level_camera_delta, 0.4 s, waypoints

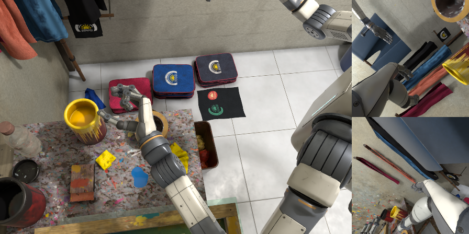R 77 610 667, -58 9 -81, -80 12 58, 96, tips 15 -12 123, 21 106 124, 4 106 125, -13 107 122, -28 104 102. L -126 636 314, -93 -4 38, -37 -11 -92, 50, tips 15 -14 124, 23 -79 125, 6 -79 125, -10 -40 66, -22 -39 59. Camera 1658, 5 91 40, 100 -5 0

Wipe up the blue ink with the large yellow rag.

R500500500 L504530478568476455501t500500500i500500500m500500500r500500500l500500500
